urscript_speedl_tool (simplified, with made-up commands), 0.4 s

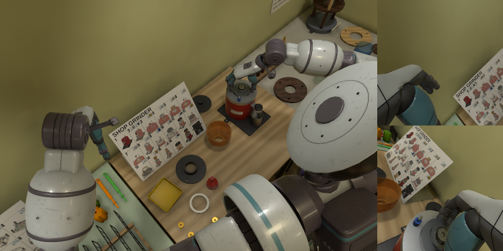R 171 1019 839, 0 100 -1, -98 0 21, 77, tips 22 8 153, 34 105 155, 9 105 154. L -342 699 411, 0 100 0, 45 0 -89, 119, tips 21 14 152, 30 -130 154, 6 -130 154. Base. Camera 1208, -7 85 53, 100 9 0

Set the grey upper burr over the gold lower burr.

right: speedl(in_tool([0.000, 0.000, 0.000, 0.00, 0.00, 0.00]), a=5)
right: rq_move(79)
right: set_thumb([-0.001, -0.034, 0.001])
right: set_index([0.002, 0.025, 0.000])
right: set_middle([0.000, 0.023, 0.001])
left: speedl(in_tool([0.000, 0.000, 0.000, 0.00, 0.00, 0.00]), a=5)
left: rq_move(0)
left: set_thumb([0.000, 0.000, 0.000])
left: set_index([0.000, 0.000, 0.000])
left: set_middle([0.000, 0.000, 0.000])
set_base([0.000, 0.000, 0.000])
